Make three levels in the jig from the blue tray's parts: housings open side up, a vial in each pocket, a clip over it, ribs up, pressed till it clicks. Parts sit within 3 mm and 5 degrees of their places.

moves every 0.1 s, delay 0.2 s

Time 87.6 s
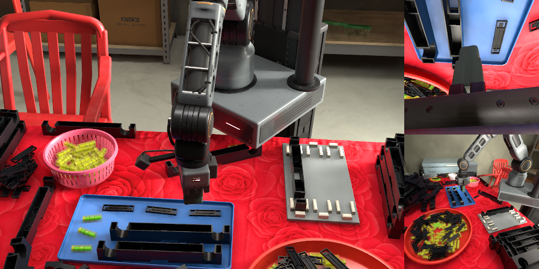C536 R493696461500600500485500599000e506588520

R476519487500510500500
R485525492499509500500
R493522496499507500500
R498515499500505500500
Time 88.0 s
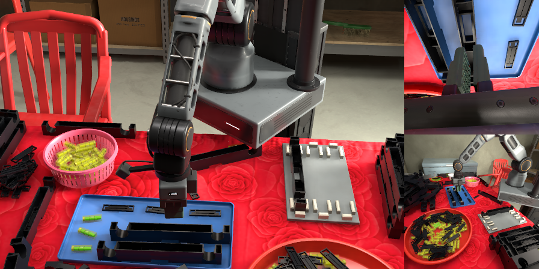C536 R483703455500600501499499600017e500596514

R500514499
R500516500
R500513500
R500508500
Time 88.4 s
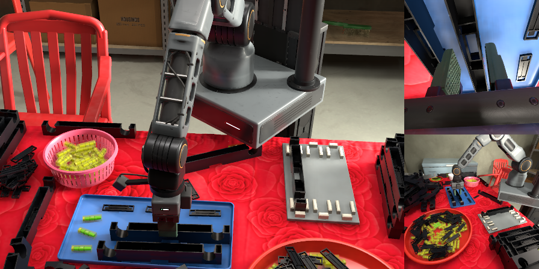C536 R482711455500600500505500600035e499601511

hold
hold
hold
R500500500500501500465
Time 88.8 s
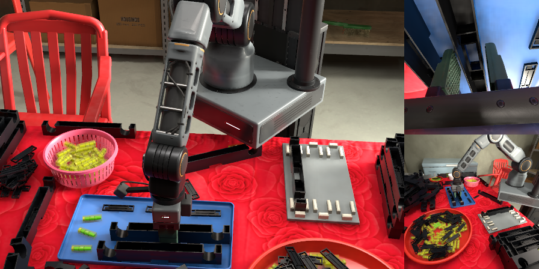C536 R482714455500600500505500600035e499602511

hold
hold
hold
hold
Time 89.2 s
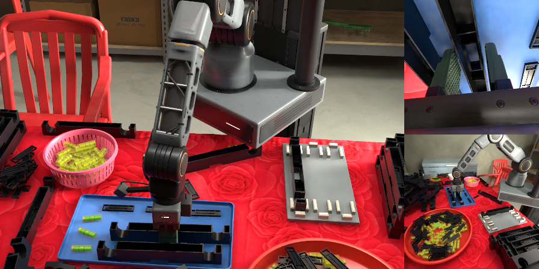C536 R482714455500600500505500600029e499602510

hold
R500497501
R500490501
R501480501500499500500
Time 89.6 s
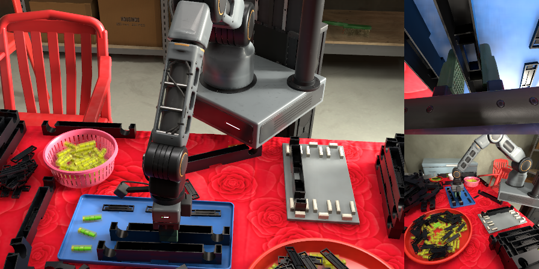C536 R482713455500600500505500600023e499602511

R503468501
R511466506500495500500
R524472513500488500500
R534482519500484500500
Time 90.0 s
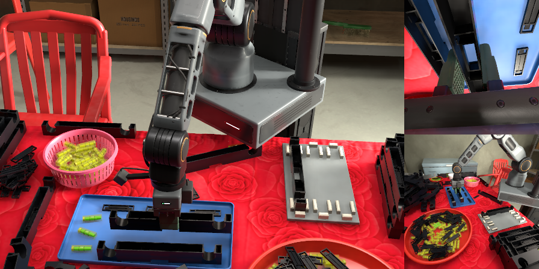C536 R484701456500600500502500600023e501594516

R539489521500482500500
R540495522500481500500
R540498522501481500500
R540499522501481500500
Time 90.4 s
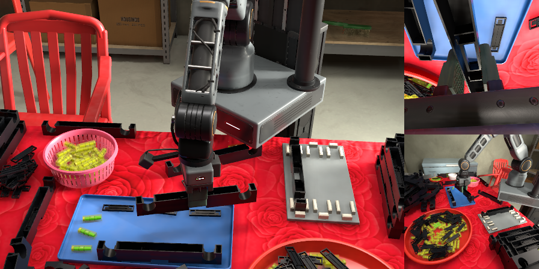C536 R501696465500600499475501597023e510585524

R540500522500481499500
R541500522500481499500
R541500522500481500500
R540500522500481500500
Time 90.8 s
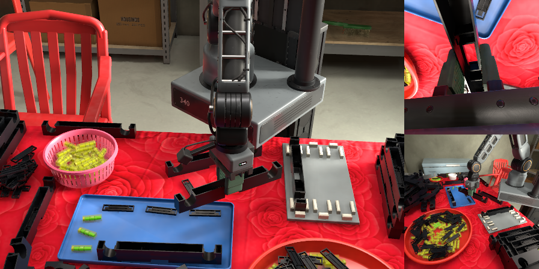C536 R519695475500600500448500585023e518580529

R540500522501481499500
R541500522501481499500
R541500522500481500500
R541500522500481500500
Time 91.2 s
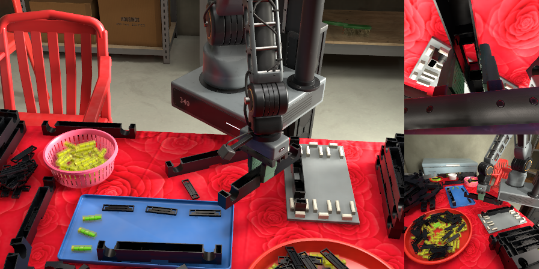C536 R536695485500600500425500566023e526577534

R540500522500481499500
R540501522500481499500
R541502522500481500500
R538504521501481500500
